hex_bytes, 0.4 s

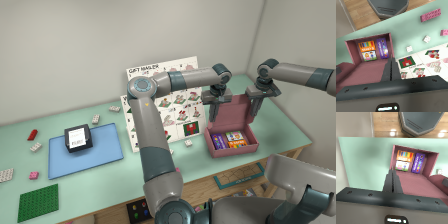R 413 807 815, 0 100 0, -98 0 -19, 2. L 205 808 780, 0 100 0, -99 0 -14, 2. Base. Camera 987, -1 70 72, 100 1 0

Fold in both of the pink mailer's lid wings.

8058218017FE8028D2FFF7FE7DA7FB802806725FFF800800800
